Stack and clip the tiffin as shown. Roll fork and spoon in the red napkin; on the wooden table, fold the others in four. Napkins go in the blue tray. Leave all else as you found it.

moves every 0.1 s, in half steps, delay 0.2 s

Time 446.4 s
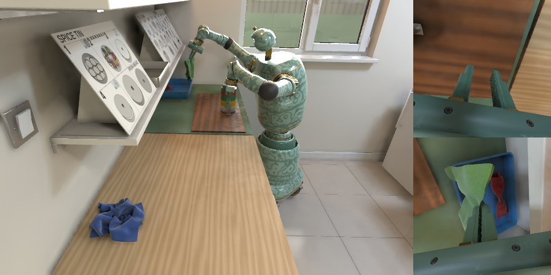C528 R467608742454589502411454502002e542582786 L530642606486599497487495401029e572598545

R489520568499502509500
R490518566501502508500
R491518563501500508500
R491518561501500508500
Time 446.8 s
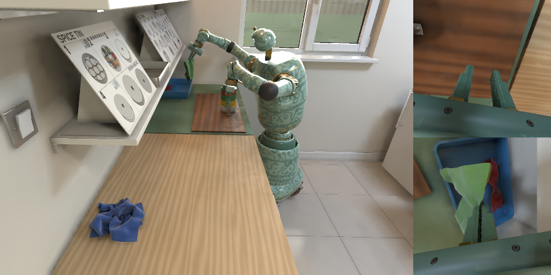C528 R464612754449586501414449503002e548590793 L530642606486599497487495401029e572598545

R491514557500500506500
R494512547500500506500
R497508533
R497504520
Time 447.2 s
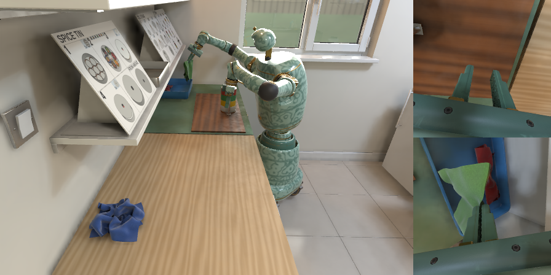C528 R462616766445584501416445502002e552596797 L530642606486599497487495401029e572598545

R500502511501502502500
hold
hold
hold
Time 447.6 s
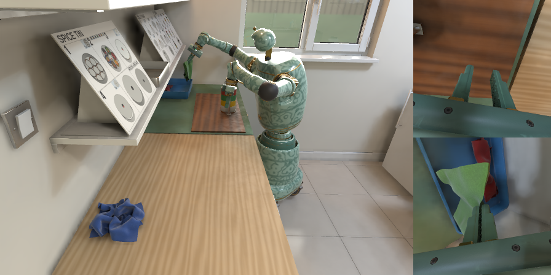C528 R462617769444583502417444503002e553597798 L530642606486599497487495401029e572598545

hold
R500498500
R499498498
R499498498
hold
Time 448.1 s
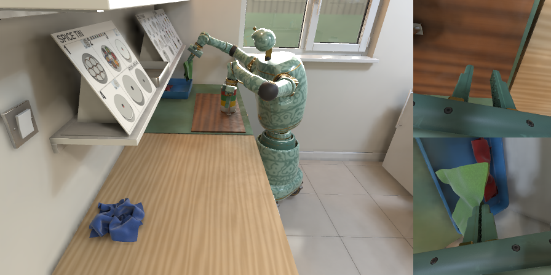C528 R462617769444583502417444503002e553597798 L530642606486599497487495401029e572598545

hold
hold
hold
hold
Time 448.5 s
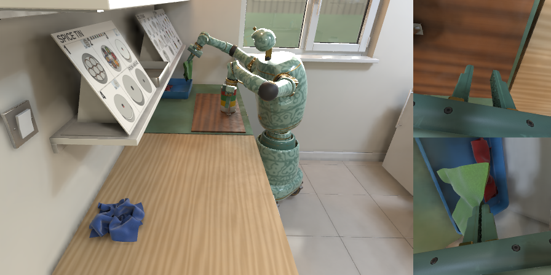C528 R462617769444583502417444503002e553597798 L530642606486599497487495401029e572598545

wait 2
R500500506
R496502512
R493506522499500503500
R491508529499502503500
R490512531499502503500
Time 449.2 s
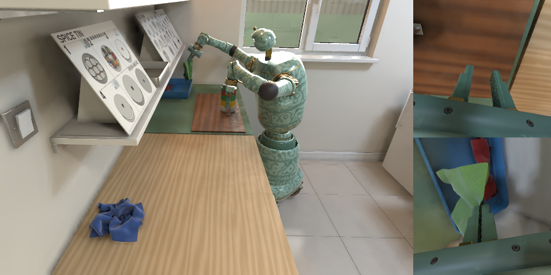C528 R461617771444583502417444503002e553597798 L530642606486599497487495401029e572598545

R486514531500502504500
R486516526
R486516525500500504500
R487518518
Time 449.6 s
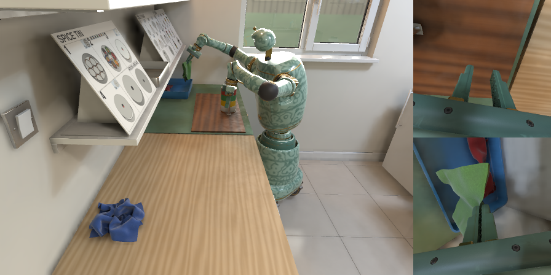C528 R458621778442582502418442504002e554599799 L530642606486599497487495401029e572598545

R492522512
R498526507501500497500
R502530506500500494500
R506530504499500492500
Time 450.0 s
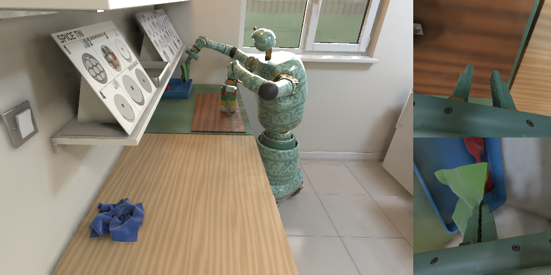C528 R456626780442581502419442504002e554601799 L530642606486599497487495401029e572598545

R509532501499502492500
R511530500498500490500
R511532502498500490500
R507532502499500492500
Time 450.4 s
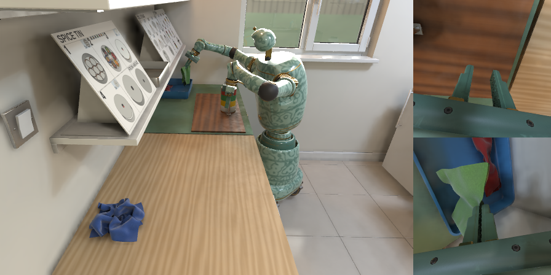C528 R457632780447585502415447504002e554602799 L530642606486599497487495401029e572598545

R499532503500500494500
R491530503500500496500
R483528500500500496500
R478526498e479490491
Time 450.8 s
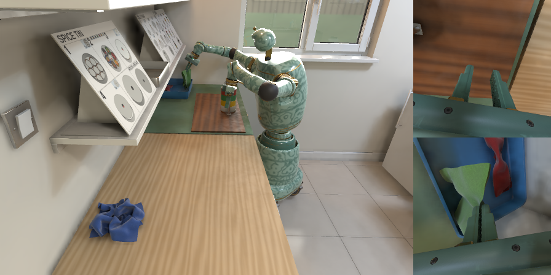C528 R457638781452588501413452505002e552602798 L530642606486599497487495401029e572598545

R475524501
R474524503
R471528502
R470526500
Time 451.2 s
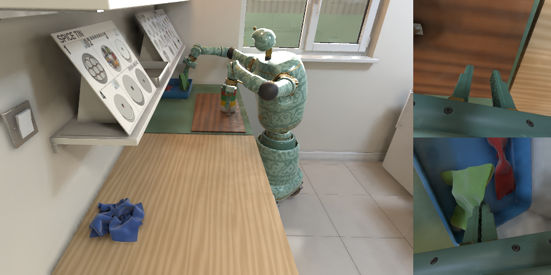C528 R452644781453588502412453504002e548601796 L530642606486599497487495401029e572597545

R472524500
R473524502
R471526502
R471528502
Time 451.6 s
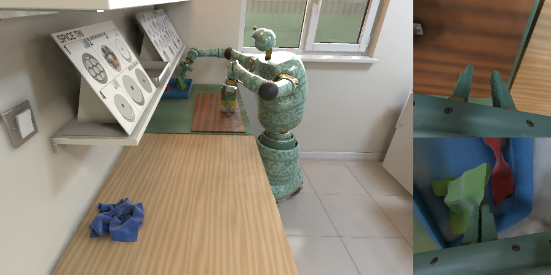C528 R446650781453588501412453504002e542601792 L530642606486599497487495401029e572597545

R473526502
R472526500
R472524500
R475524501
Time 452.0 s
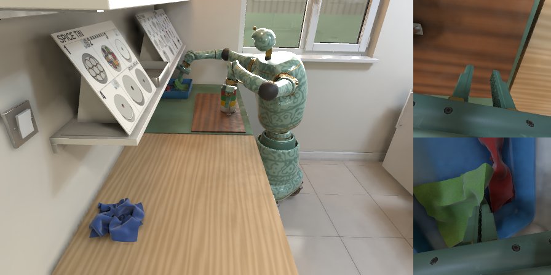C528 R439657781454589501412454504002e536603788 L530642606486599497487495401029e572597545

R477522502
R479522501500500500500
R479520501
R479518501
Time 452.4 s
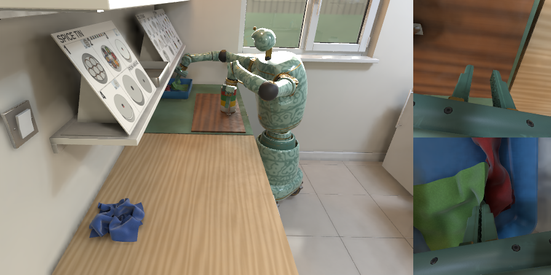C528 R434662781454589501412454504002e531606783 L530642606486599497487495401029e572597545

R481518501500500500500
R487514500
R492508501
R497502499500500500500
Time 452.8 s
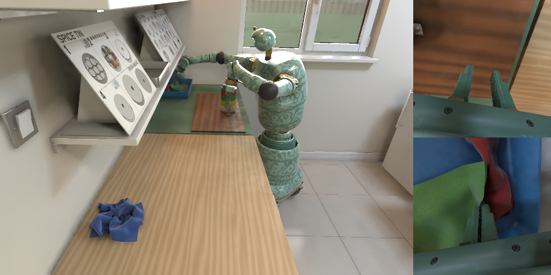C528 R430667781454589501411454505002e527608778 L530642606486599497487495401029e572598545

hold
hold
R501498502
R501498502500500500510
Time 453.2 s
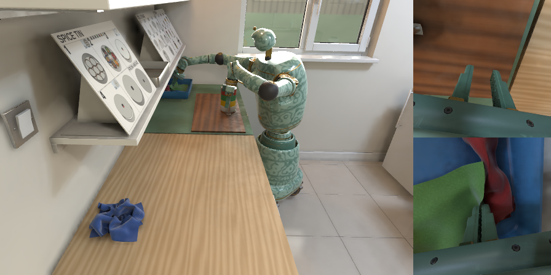C528 R429667781454589501411454504002e526608777 L530642606486599497487495401029e572598545

R502500499500500500506
hold
R504502500501500502497
R504502500501500502509
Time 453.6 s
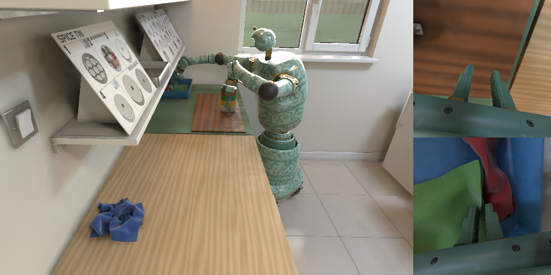C528 R429668781454589501411454504008e526609777 L530642606486599497487495401029e572598545

R504500500501500502500
R504498499499500503504
R506496500500500504500
R506496500500500504504
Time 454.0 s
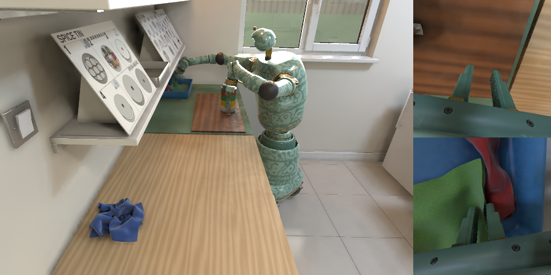C528 R430668781453588501412453504020e527609779 L530642606486599497487495401029e572598545

R506494498500500506500
R509490495500500506500
R511482489501500508500
R513474482500500513500
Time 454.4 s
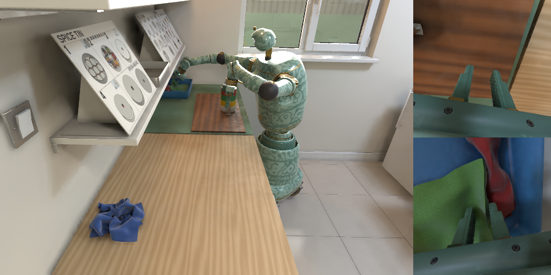C528 R431666780449586502414449504024e531608783 L530642606486599497487495401029e572598545

R514470475501500515500
R515470471501500515500
R514472463502498512500
R511474455502498510500e514484510
